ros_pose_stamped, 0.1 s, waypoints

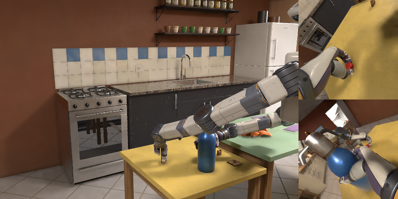R 478 36 139, -33 92 -21, 94 34 0, 88, tips 15 -3 125, 21 104 125, 4 96 126, -12 96 122, -28 95 107. L 697 117 17, 0 0 -100, -59 81 0, 20, tips 15 -29 125, 24 -62 125, 6 -64 125, -10 -40 66, -21 -39 60. Base. Camera -151 1212 641, 64 -74 -20, -76 -65 -1
right_pose: {position: {x: 0.4781, y: 0.0361, z: 0.1394}, orientation: {x: -0.447, y: -0.636, z: -0.363, w: 0.514}}
right_gripper: {position: 0.0884}
right_thumb: {thumb_x: 0.0148, thumb_y: -0.0034, thumb_z: 0.1248}
right_index: {index_x: 0.0211, index_y: 0.1042, index_z: 0.1247}
right_middle: {middle_x: 0.0043, middle_y: 0.0959, middle_z: 0.1256}
right_ring: {ring_x: -0.0124, ring_y: 0.0959, ring_z: 0.1220}
right_little: {little_x: -0.0279, little_y: 0.0947, little_z: 0.1072}
left_pose: {position: {x: 0.6967, y: 0.1174, z: 0.0172}, orientation: {x: 0.311, y: -0.951, z: 0.002, w: 0.001}}
left_gripper: {position: 0.0197}
left_thumb: {thumb_x: 0.0154, thumb_y: -0.0285, thumb_z: 0.1248}
left_index: {index_x: 0.0239, index_y: -0.0624, index_z: 0.1255}
left_middle: {middle_x: 0.0060, middle_y: -0.0640, middle_z: 0.1254}
left_ring: {ring_x: -0.0103, ring_y: -0.0402, ring_z: 0.0658}
left_little: {little_x: -0.0211, little_y: -0.0392, little_z: 0.0598}
base: {forward: 0.0000, left: 0.0000, turn_left: 0.000}

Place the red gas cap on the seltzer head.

right_pose: {position: {x: 0.4781, y: 0.0352, z: 0.1392}, orientation: {x: -0.447, y: -0.636, z: -0.362, w: 0.514}}
right_gripper: {position: 0.0727}
right_thumb: {thumb_x: 0.0156, thumb_y: 0.0286, thumb_z: 0.1258}
right_index: {index_x: 0.0211, index_y: 0.0943, index_z: 0.1270}
right_middle: {middle_x: 0.0046, middle_y: 0.0858, middle_z: 0.1255}
right_ring: {ring_x: -0.0113, ring_y: 0.0899, ring_z: 0.1229}
right_little: {little_x: -0.0283, little_y: 0.0961, little_z: 0.1065}
left_pose: {position: {x: 0.6967, y: 0.1173, z: 0.0234}, orientation: {x: 0.310, y: -0.951, z: -0.002, w: -0.001}}
left_gripper: {position: 0.0044}
left_thumb: {thumb_x: 0.0162, thumb_y: -0.0382, thumb_z: 0.1220}
left_index: {index_x: 0.0231, index_y: -0.0585, index_z: 0.1237}
left_middle: {middle_x: 0.0062, middle_y: -0.0598, middle_z: 0.1235}
left_ring: {ring_x: -0.0103, ring_y: -0.0402, ring_z: 0.0638}
left_little: {little_x: -0.0211, little_y: -0.0392, little_z: 0.0578}
base: {forward: 0.0000, left: 0.0002, turn_left: 0.000}
